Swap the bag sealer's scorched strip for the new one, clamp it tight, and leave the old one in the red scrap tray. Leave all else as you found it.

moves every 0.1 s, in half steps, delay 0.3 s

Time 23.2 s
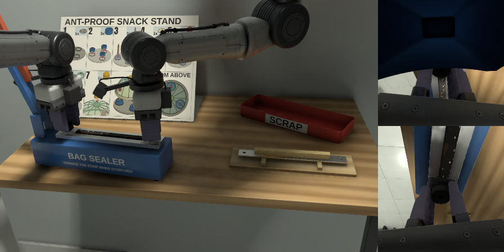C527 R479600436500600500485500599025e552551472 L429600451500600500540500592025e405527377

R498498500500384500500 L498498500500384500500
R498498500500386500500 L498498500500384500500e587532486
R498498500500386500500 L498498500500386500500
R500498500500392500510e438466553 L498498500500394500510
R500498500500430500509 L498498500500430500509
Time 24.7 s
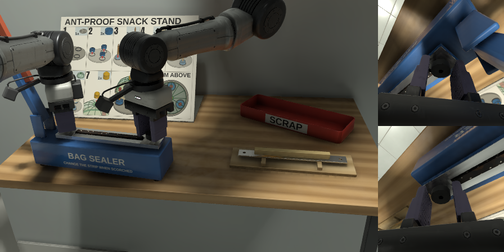C527 R479600436500600500430500572034e543548487 L429600451500600500479500598034e418533373

R500500500502614500500 L500498500500614498500
R500500500500614502500 L500500502500614500500e447470533
R500500498500614502500 L500500500500614500500
R500500500500614500500 L500500500500614500500
R500500500500614500500e515486418 L500500500500614500500
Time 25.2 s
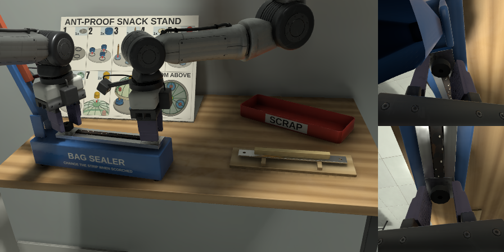C527 R479600437501600500525500597034e554551469 L429600451500600500572500569034e402526379

R500500498502614500500 L500500500500614500500
R498500500502614500500 L500500500500614500500
R500500500500614500500e500474417 L500500500500614500500
R500500500500606500487 L500500500500608500487
R500500500502568500500 L500500502500570500500
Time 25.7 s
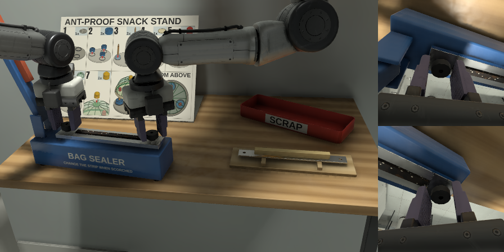C527 R479600436500600500595500530034e560548447 L429600451500600501597500475034e392519387

R500498498502528500500 L500500500498528500500
hold
R500500502 L500498502500500500500
hold
hold
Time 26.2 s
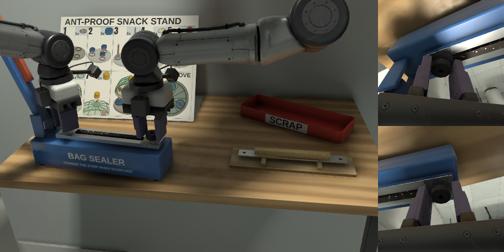C527 R479600436500600500595500469029e560542432 L429600451500600500564500423028e387516392

hold
R500500502500500500490 L500500500500500500490
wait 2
R500500502500454500500 L500498502500454500500
R500500502500410500500e506528570 L500498502500410500500
R500500502500386500500 L500498502500386500500
